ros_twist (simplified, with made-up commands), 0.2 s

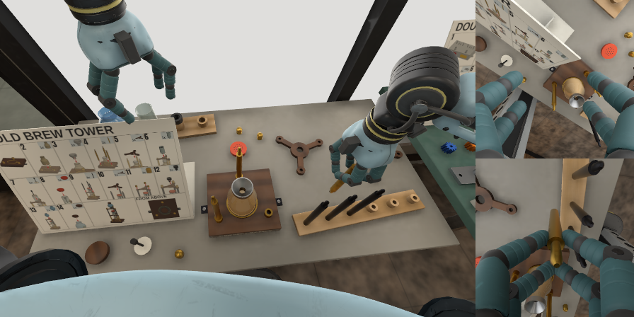R 357 -196 224, 0 -1 -100, -94 -34 0, 10, tips 19 -12 130, 19 14 131, -19 5 128, -19 -6 128. L 384 200 359, 0 0 -100, 77 -64 0, 65, tips 18 41 131, 19 -40 131, -19 -40 131, -19 40 131. Base. Camera 121 7 619, 52 6 -85, 11 -99 0

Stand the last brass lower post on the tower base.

right_twist: {linear: {x: -0.074, y: 0.220, z: -0.002}, angular: {x: 0.00, y: 0.00, z: 0.00}}
right_gripper: {position: 0.000}
right_thumb: {thumb_x: 0.000, thumb_y: 0.000, thumb_z: 0.000}
right_index: {index_x: 0.000, index_y: 0.000, index_z: 0.000}
right_middle: {middle_x: 0.000, middle_y: 0.000, middle_z: 0.000}
right_ring: {ring_x: 0.000, ring_y: 0.000, ring_z: 0.000}
left_twist: {linear: {x: 0.000, y: 0.002, z: 0.000}, angular: {x: 0.00, y: 0.00, z: 0.00}}
left_gripper: {position: 0.065}
left_thumb: {thumb_x: 0.000, thumb_y: 0.000, thumb_z: 0.000}
left_index: {index_x: 0.000, index_y: 0.000, index_z: 0.000}
left_middle: {middle_x: 0.000, middle_y: 0.000, middle_z: 0.000}
left_ring: {ring_x: 0.000, ring_y: 0.000, ring_z: 0.000}
cmd_vel: {linear: {x: 0.000, y: 0.000}, angular: {z: 0.00}}
